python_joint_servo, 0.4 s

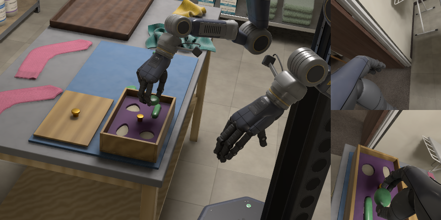R joints -3 -2 1 104 17 -68 -28, 430 -132 122, -1 0 -100, 88 48 -1, 35, tips 15 22 124, 23 73 125, 6 73 125, -10 43 56, -22 42 51. L joints 96 40 -76 123 43 -86 7, 397 334 284, 0 0 -100, -100 0 0, 96, tips 15 12 123, 21 -106 124, 4 -106 125, -13 -107 122, -28 -104 102. Torso joints 731. Base. Camera 961 1121 1025, -34 -75 -57, -93 36 8
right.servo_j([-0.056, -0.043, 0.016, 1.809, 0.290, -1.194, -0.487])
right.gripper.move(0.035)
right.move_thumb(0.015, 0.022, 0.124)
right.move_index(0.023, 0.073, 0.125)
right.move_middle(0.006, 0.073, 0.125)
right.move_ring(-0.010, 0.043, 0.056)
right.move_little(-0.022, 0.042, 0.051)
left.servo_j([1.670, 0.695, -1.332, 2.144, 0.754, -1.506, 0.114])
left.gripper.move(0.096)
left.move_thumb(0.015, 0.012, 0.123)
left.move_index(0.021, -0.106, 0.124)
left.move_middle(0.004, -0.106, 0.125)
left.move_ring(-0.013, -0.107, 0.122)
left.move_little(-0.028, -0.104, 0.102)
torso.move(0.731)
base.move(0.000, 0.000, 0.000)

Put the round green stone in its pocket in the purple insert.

right.servo_j([-0.189, 0.118, -0.114, 1.628, 0.125, -1.103, -0.180])
right.gripper.move(0.021)
right.move_thumb(0.016, 0.039, 0.120)
right.move_index(0.023, 0.064, 0.124)
right.move_middle(0.005, 0.065, 0.123)
right.move_little(-0.021, 0.042, 0.051)
left.servo_j([1.673, 0.694, -1.333, 2.146, 0.755, -1.506, 0.113])
